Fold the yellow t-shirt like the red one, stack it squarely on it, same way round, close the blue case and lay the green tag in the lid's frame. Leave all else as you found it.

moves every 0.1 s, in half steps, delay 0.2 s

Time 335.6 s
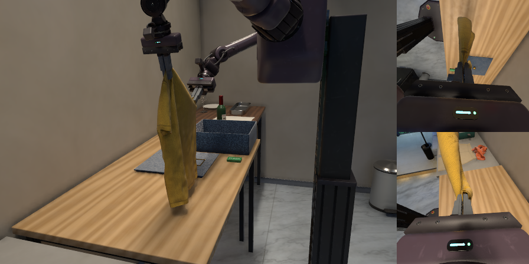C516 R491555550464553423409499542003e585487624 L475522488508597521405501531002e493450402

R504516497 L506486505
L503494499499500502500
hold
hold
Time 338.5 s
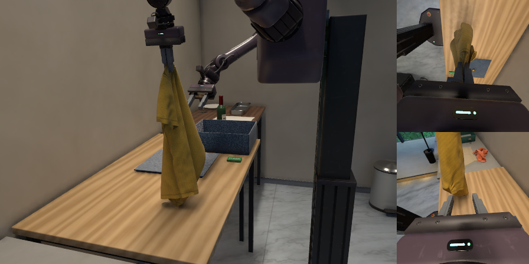C516 R492560550463548420409500542046e584488624 L476518489505599516405500531002e494445406

R518514527480500508500
R516512526482498509500
R516512522485498508500
R514510516487500507500
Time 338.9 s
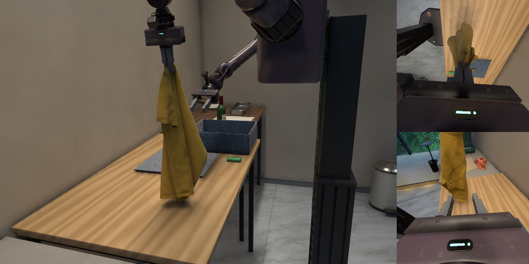C516 R496564556462534414409500541046e586490624 L476518490505599516405500531002e494445406

R509504509491500504500
hold
hold
R502500496
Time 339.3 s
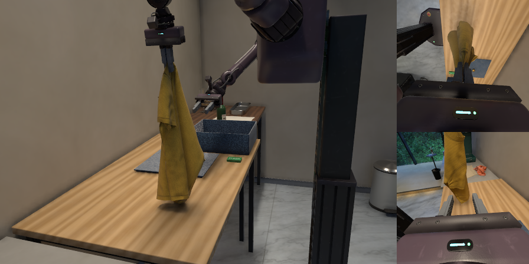C516 R498565560461525411408499540046e586492624 L476518490505599516405500531002e494445406

hold
hold
hold
hold
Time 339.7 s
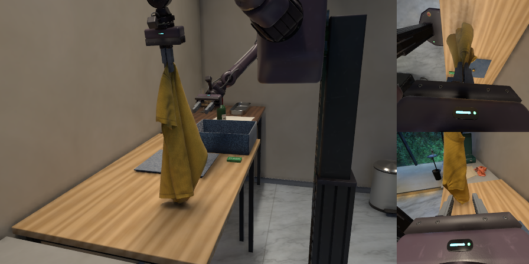C516 R498565560461525411408499540046e586492624 L476518490505599516405500531002e494445406

hold
hold
hold
hold
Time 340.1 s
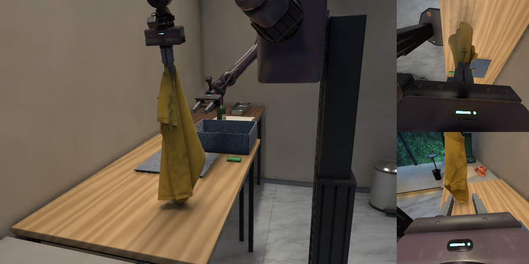C516 R498566560461525411408500540046e586492624 L476518490505599516405500531002e494445406

hold
hold
hold
hold
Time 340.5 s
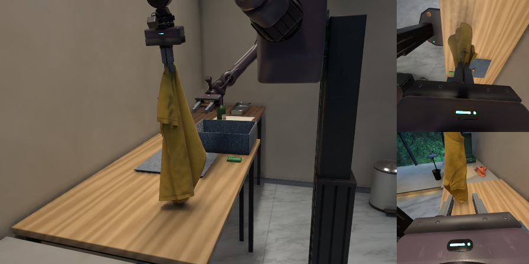C516 R498565560461525411408500540046e586492624 L476518490505599516405500531002e494445406

hold
hold
hold
hold
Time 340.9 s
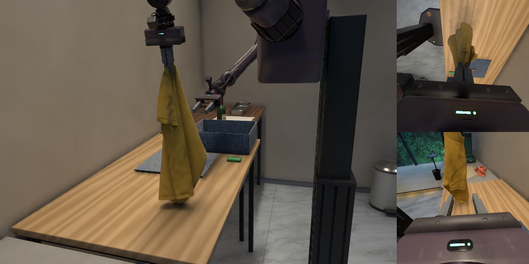C516 R498565560461525411408500540046e586492624 L476518490505599516405500531002e494445406

hold
hold
hold
hold
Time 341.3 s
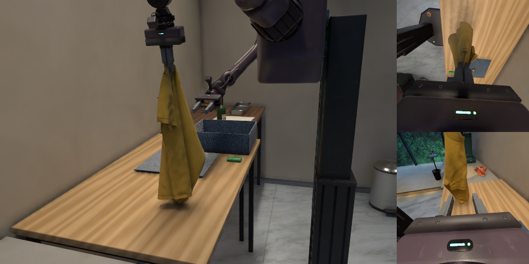C516 R498565560461525411408500540046e586492624 L476518490505599516405500531002e494445406

hold
hold
hold
hold
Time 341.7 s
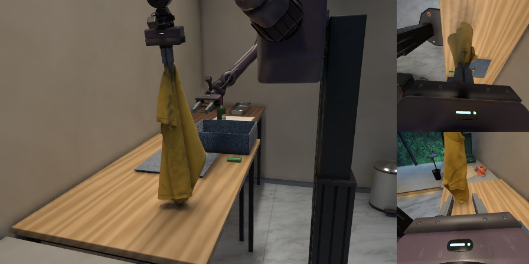C516 R498565560461525411408500540046e586492624 L476518490505599516405500531002e494445406

hold
hold
hold
hold
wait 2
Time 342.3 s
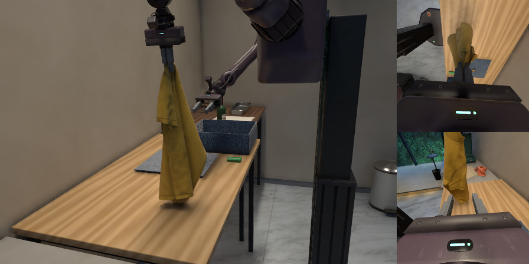C516 R498565560461525411408500540046e586492624 L476518490505599516405500531002e494445406

hold
hold
hold
hold
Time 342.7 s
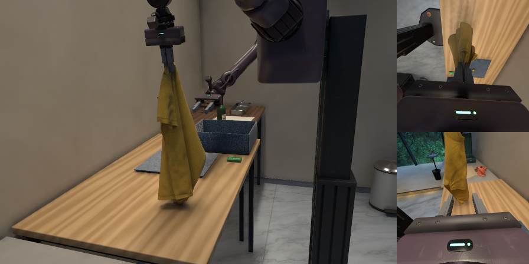C516 R498565560461525411408500540046e586492624 L476518490505599516405500531002e494445406

hold
R500496496 L502496501499508502500
R499496493503500499500 L500492504501516503500
R499496493 L499490506501520503500
R499496493 L500490504500522504500
R499494493 L500488504500522504500
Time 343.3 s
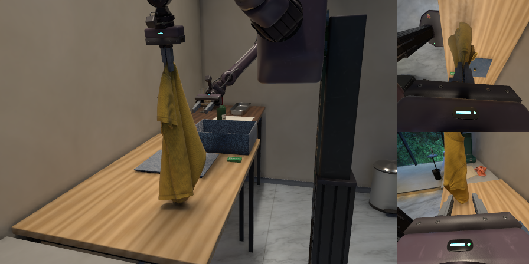C516 R497565559461526412408500540046e586491624 L476517491505599516408499538002e493444407

R499494493 L499486506500524504500
R498494490503498499500 L499488506500526504500
R498494490 L501490507500528504500
R498496490 L500492504500528504500e502486514
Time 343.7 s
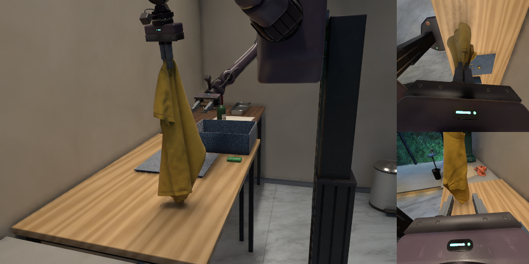C516 R497564558461527412408500540046e585491624 L475515492505599514416496554002e493441410

R498496490501500498500 L500494504500528504500e503486513
R498494490 L500494504502530505500
R498494490503500499500 L501498503502534505500
R498494490 L501498503500534504500
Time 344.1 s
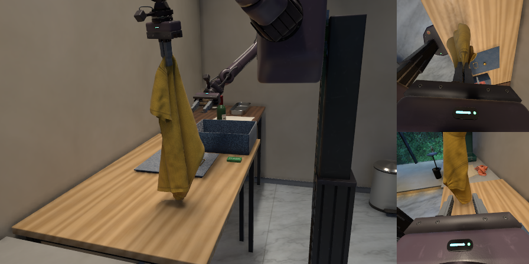C516 R496564556462528412408500539046e585491624 L475513494505599513430494571002e494439412

R496494489503498499500 L500498504500534504500
R497494487 L502498505500536504500
R497494487 L503500504500536504500e504488515
R498494490502500501500 L501500503500536504500
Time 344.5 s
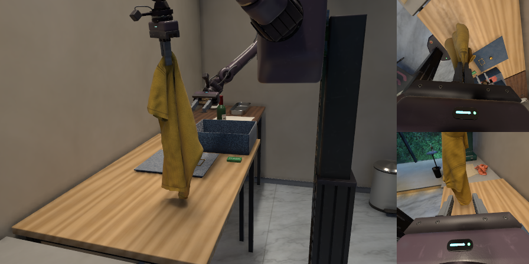C516 R495563554463530412408500538046e584491624 L474513496505599512451491587002e494437415

R498492490503500499500 L501498503500536504500
R496492489503500499500 L503498504503536504500
R496494489503498499500 L501498503503536504500
R497496487 L499498502500536504500
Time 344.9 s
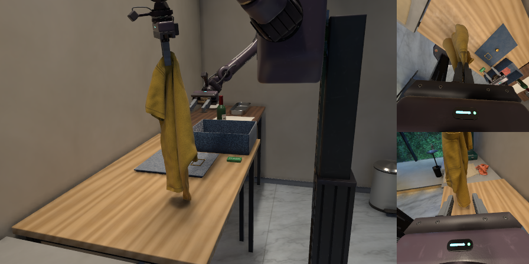C516 R494561552463531412408500538046e583491624 L474513497505599511477490597002e495435417

R497494487 L499498502500534504500
R498494490503500499500 L502500501500534504500
R498494490 L504500502500534504500e505488512
R498494490 L502498501500534504500
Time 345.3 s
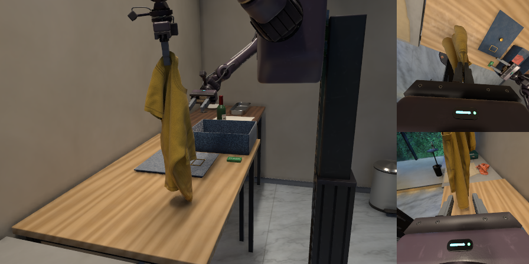C516 R493561551464532412407500538046e582491624 L474513498505599510504489599002e495434419

R498494490503498499500 L502498501500532504500
R498496490 L503498499501530503500
R498496490 L501498498501528503500
R498494490 L501498498501528503500
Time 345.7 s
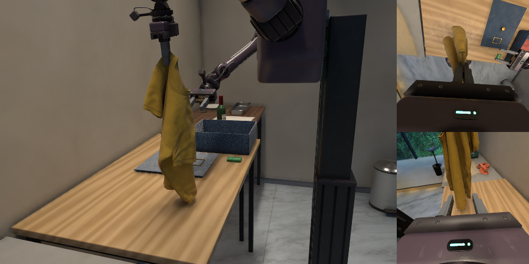C516 R492560549465534412407500537046e581490624 L474513499504600509529490595002e496432421

R498494490503500499500 L503498499500528504500
R500496491 L503498499500524504500
R499496493 L501500498501522503500
R499496493 L502500496501522503500
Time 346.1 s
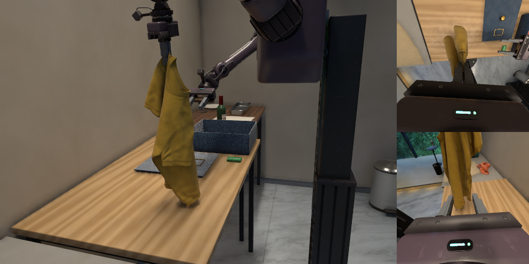C516 R491559547466535413407500537046e581490624 L474513500503600508549491587002e497431422

R499496493 L502498496501520503500
R500496496500498500500
hold
hold
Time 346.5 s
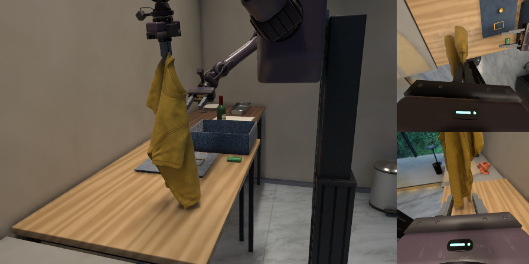C516 R491558546466535413407500537046e580490624 L474513500503600508561492579002e497430422

R502500496
hold
hold
L502500496500502500500
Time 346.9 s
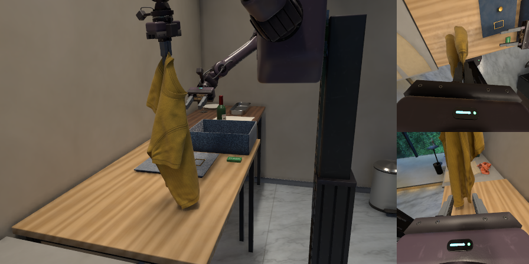C516 R491558546466535413407500536046e580490624 L474513500503600508561492579002e497430422

hold
hold
hold
hold
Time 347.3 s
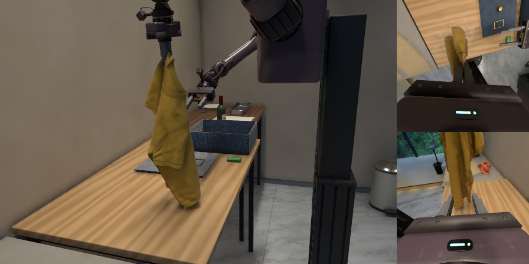C516 R491559546466535413407500536046e580490624 L474513500503600508562492578002e497430422

hold
L503498495
hold
hold
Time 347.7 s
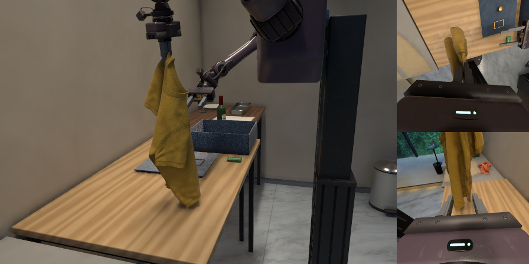C516 R491559546466535413407500536046e580490624 L474513500503600508562492578002e497430422

hold
hold
hold
hold
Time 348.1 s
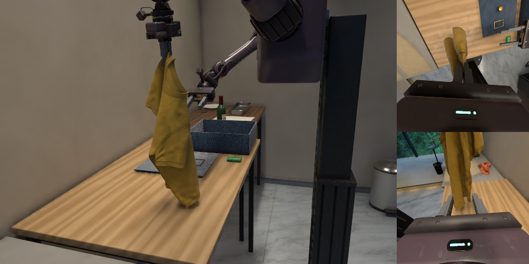C516 R491558546466535413407500536046e580490624 L474513499503600508562492578002e497430422

hold
hold
hold
hold
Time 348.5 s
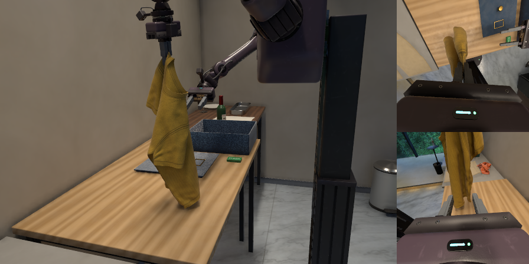C516 R491559546466535413407500536046e580490624 L474513499503600508562492578002e497430422

hold
hold
hold
hold
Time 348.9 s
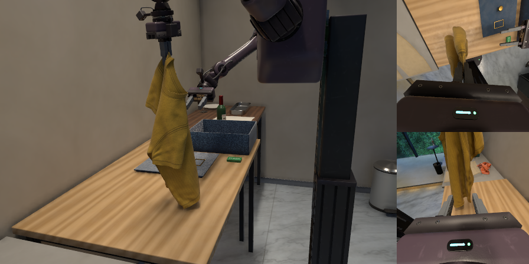C516 R491558546466535413407500536046e580490624 L474513499503600508562492578002e497430422

hold
hold
hold
hold
hold
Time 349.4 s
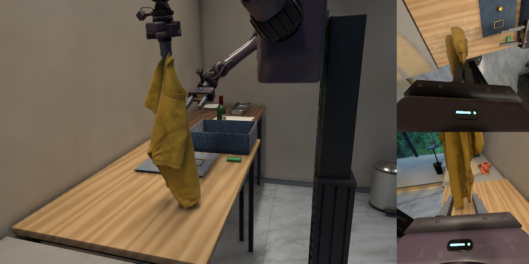C516 R491558546466535413407500536046e580490624 L474513499503600508562492578002e497430422

hold
hold
hold
hold
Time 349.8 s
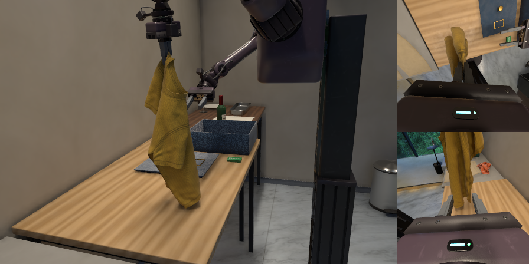C516 R491558546466535413407500536046e580490624 L474513499503600508562492578002e497430422

hold
hold
hold
hold
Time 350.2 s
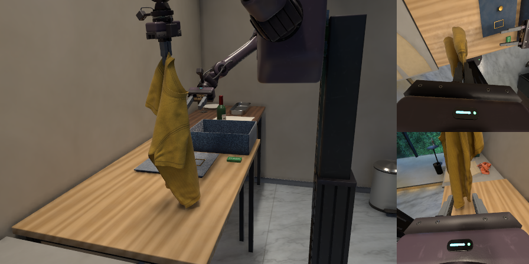C516 R491558546466535413407500536046e580490624 L474513499503600508562492578002e497430422

hold
hold
R504496493500502500491 L501498498500494500500e501496507
R505494489499504502500 L502498501500490500500e500496509
R507494490496506503500 L501498503500488500500e497500510
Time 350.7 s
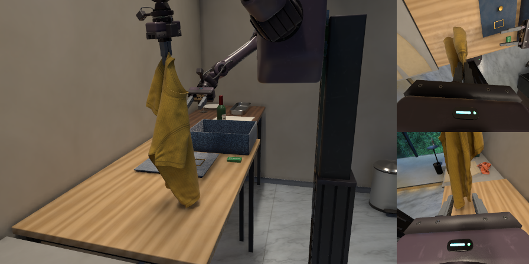C516 R491558546466535413407500536046e580490624 L474513499503600508560492579002e498430422

R510494489496508503500 L500500504500486500500
R509494487496508503500 L500500504501484498500
R507492486496506503500 L500498504501484498500
R509494487496508503500 L498498504499484497500
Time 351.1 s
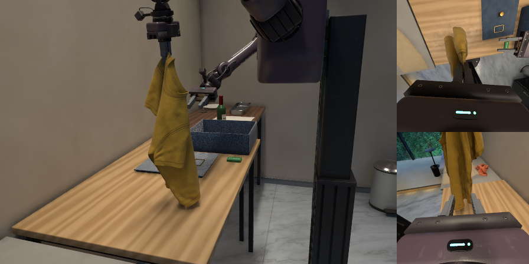C516 R493557544461532414409499541037e583491624 L473514501503600508551491585002e497430423

R510494485496508503500 L500498504498482499500
R510494485496508503500 L502498505500480500500
R513492484494508504500 L500498504500480500500
R513492484494510504500 L500500504499480497500
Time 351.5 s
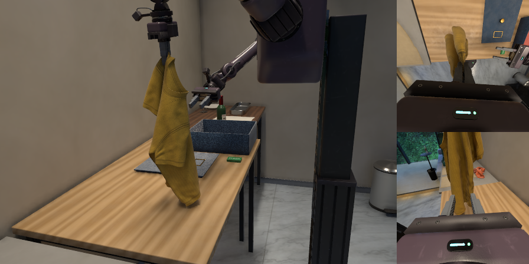C516 R494556541455529415411499546037e586491624 L473513503502600508539491592002e496431425

R511492483496510504500 L499500506499480497500
R510492485496508503500 L499498506501480498500
R510492485495508502500 L499498506501480498500
R510494485494508504500 L500498504500480500500
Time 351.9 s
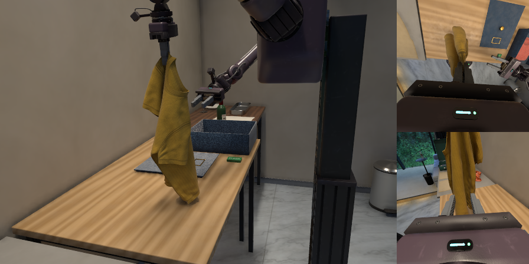C516 R496555538449524417415499552037e589491623 L472513505503600508525491597002e494432426

R511492483496508504500 L500498504498480499500
R510492485496508503500 L500498504499482497500
R511494488496508503500 L500500504501484498500
R508496488496508503500 L500500504500484500500
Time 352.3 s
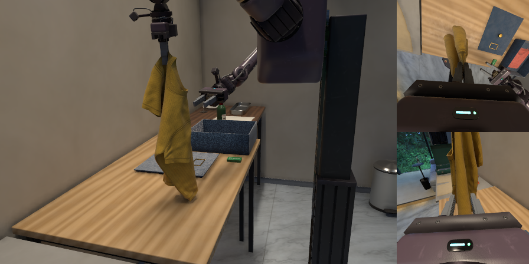C516 R498553535443520420418499558037e590492623 L472513506503600508510492599002e493432428

R508494488496506503500 L499498502500486500500e499496511
R508494488496506503500 L499498502500488500500
R508494488 L501498503501488498500
R505496491497502501500
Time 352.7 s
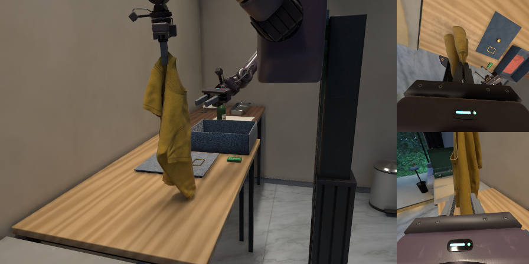C516 R500552534439516423422499562037e591492623 L471513508502600508499492600002e493432430

L502498496500498500500
hold
hold
hold
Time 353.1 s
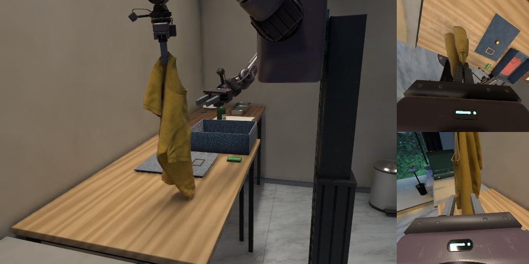C516 R500552533438515423422500563037e591493623 L471513508503600508496492600002e492432430

hold
hold
hold
hold
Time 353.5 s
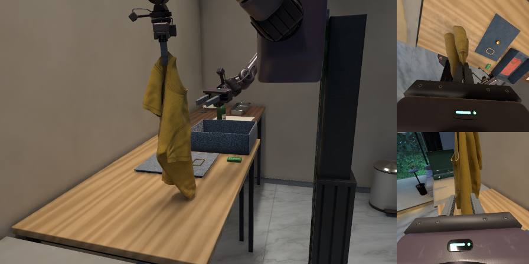C516 R500552533438515423422500563037e591493623 L471513508503600508496492600002e492432430

hold
R500498496502500501493
R495496484502498501500
R489492470500494500500
R481492461500490500500
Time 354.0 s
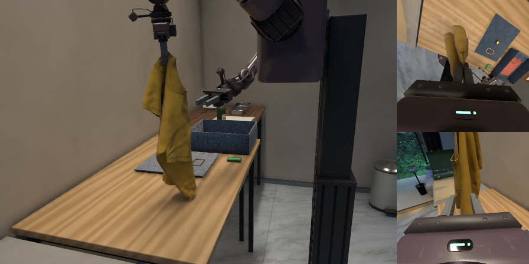C516 R500552532438516423422499563037e590493623 L471513508503600508496492600002e492432430

R478490455500490500500
R479490453500490500500
R479488453500490500500e445508499
R482490460500490500500 L504498497
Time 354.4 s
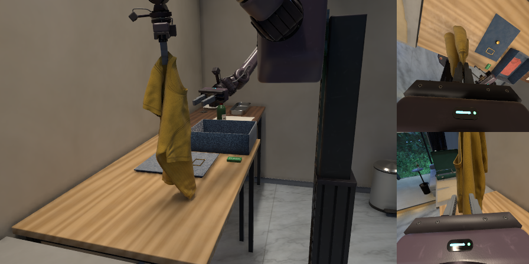C516 R495550524443515419418500557030e580496623 L471513508503600508496492600002e492432430

R485492468502492501500
R493496478
hold
hold
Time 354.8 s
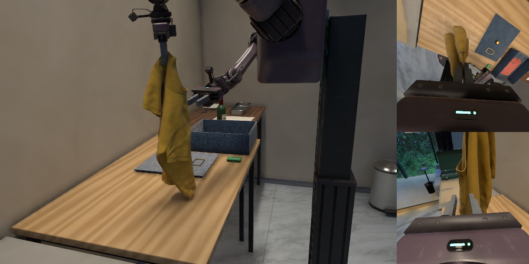C516 R491548516449515415414499552030e572498622 L471513508503600508496492600002e493433430

hold
R503498499
hold
hold
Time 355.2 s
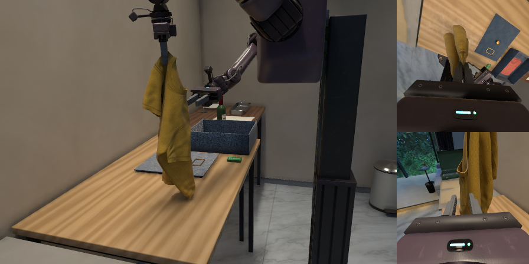C516 R491548516449515415414499552030e572498622 L471513508503600508496492600002e493433430

hold
hold
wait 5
R496500489
R492502480
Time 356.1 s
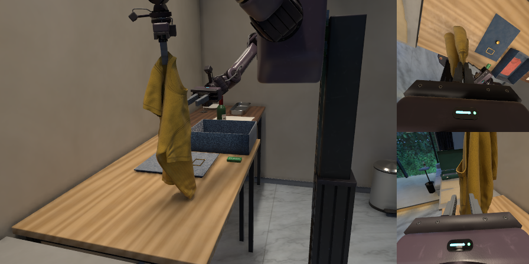C516 R491548516449515415414499552030e572498622 L471513508503600508496492600002e493433430

R488504476498500499500
R485504472
R486504470
R488504471
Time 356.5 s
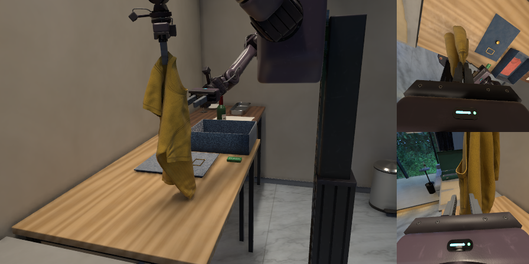C516 R488549511449515415414500551030e567500621 L471513508503600508496492600002e493433430

R489502474
R490502479
R497500487
hold
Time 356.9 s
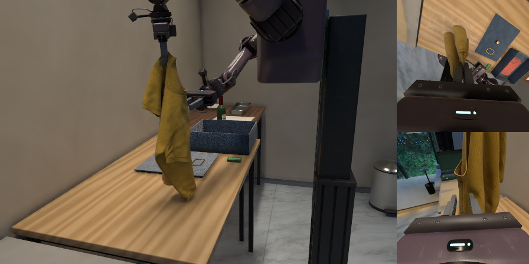C516 R485550506449515415414500551030e561503618 L471513508503600508496492600002e493433430

hold
hold
hold
R501500498500500500471
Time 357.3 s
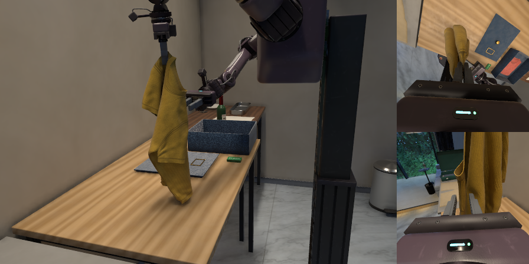C516 R485550506449515415414500552030e561503618 L471513508503600508496492600002e493433430

hold
hold
hold
hold
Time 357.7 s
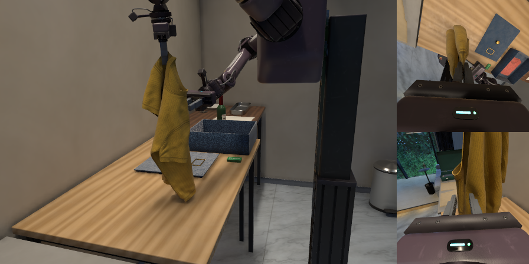C516 R485550506449515415414500552021e561504618 L471513508503600508496492600002e493433430

hold
hold
hold
hold
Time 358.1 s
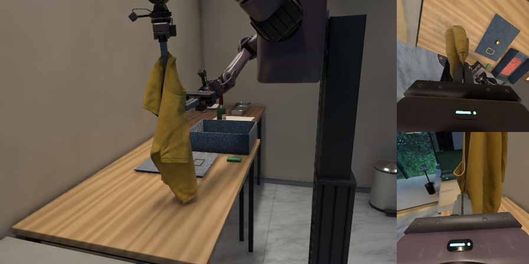C516 R485550506449515415414500552002e561504618 L471513508503600508496492600002e493433430

hold
hold
hold
hold
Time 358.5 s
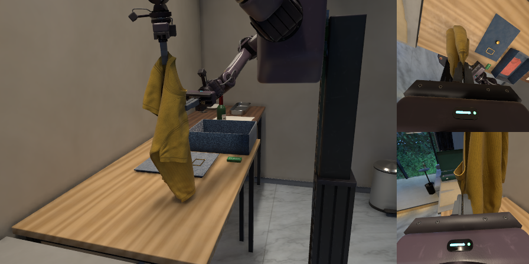C516 R485550506449515415414500552002e561504618 L471513508503600508496492600002e493433430

hold
hold
hold
hold
